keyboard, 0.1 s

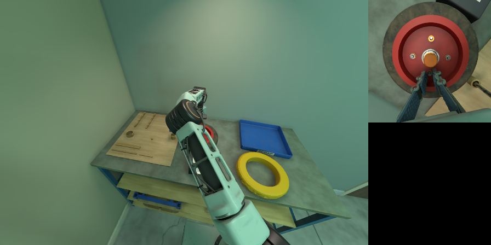R 85 606 631, 0 100 0, -78 0 -63, 18. Base. Camera 1594, 0 65 76, 100 0 0

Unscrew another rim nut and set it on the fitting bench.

> x18
